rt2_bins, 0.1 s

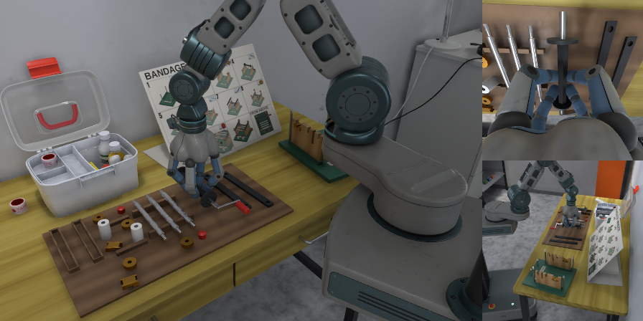R 531 10 64, 0 0 -100, -91 -41 0, 21, tips 0 -21 156, 20 0 156, 0 19 157, -21 0 157. Base. Camera 32 637 624, 44 -73 -52, -86 -52 0

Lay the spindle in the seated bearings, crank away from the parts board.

0 128 127 146 128 128 138 244 128 128 128 128 128 128 128 128 128 128 128 128 128 128 128
